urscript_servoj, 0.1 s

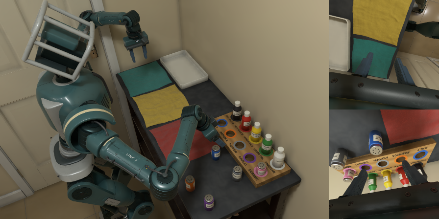R joints 72 62 -75 115 -123 75 -124, 510 -276 924, 50 -2 -87, 3 100 0, 81. L joints 107 61 -86 119 -74 102 -30, 373 246 1056, 1 -1 -100, -100 -1 -1, 50. Torso joints 369. Base. Camera 89 -1001 1897, 21 69 -69, 92 -38 -11
servoj([1.2486, 1.0884, -1.3164, 2.0080, -2.1441, 1.3007, -2.1600]) # right
rq_move(67) # right
servoj([1.8731, 1.0702, -1.5052, 2.0837, -1.2838, 1.7720, -0.5153]) # left
rq_move(138) # left
set_torso([0.369])
set_base([0.000, 0.000, 0.0000])

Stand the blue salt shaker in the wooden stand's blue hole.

servoj([1.2162, 1.1198, -1.3276, 2.0248, -2.1658, 1.2675, -2.1549]) # right
rq_move(76) # right
